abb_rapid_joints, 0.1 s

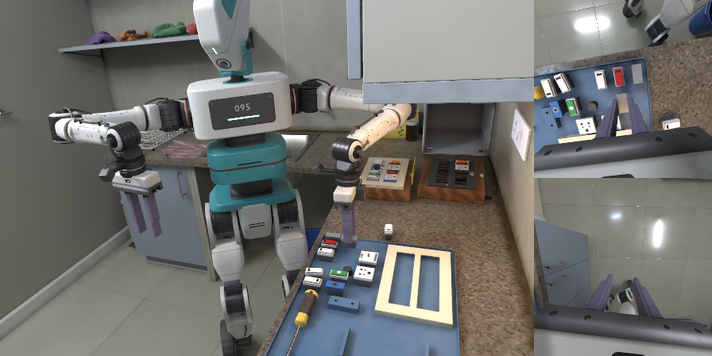R joints 107 63 -102 111 98 -90 -95, 420 -301 174, 0 0 -100, -61 -79 0, 46. L joints 86 51 -96 106 84 -82 115, 444 237 65, 1 0 -100, -86 52 0, 21. Torso joints 382. Base. Camera 1340 -58 666, -92 8 -39, 14 98 -11
T_ROB_R: MoveAbsJ [106.7,63.2,-101.7,111.2,98.3,-90.3,-95.3], vmax, fine, tool0;
T_ROB_R: g_MoveTo 45.6;
T_ROB_L: MoveAbsJ [85.8,51.2,-96.3,106.4,84.4,-81.5,114.7], vmax, fine, tool0;
T_ROB_L: g_MoveTo 21.4;
Set_torso [382.5];
Set_base [0.0,0.0,0.0];

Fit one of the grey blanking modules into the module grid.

T_ROB_R: MoveAbsJ [106.8,63.2,-101.7,111.3,98.3,-90.3,-95.3], vmax, fine, tool0;
T_ROB_L: MoveAbsJ [90.2,52.9,-93.7,108.1,88.8,-86.5,114.3], vmax, fine, tool0;
T_ROB_L: g_MoveTo 0.0;
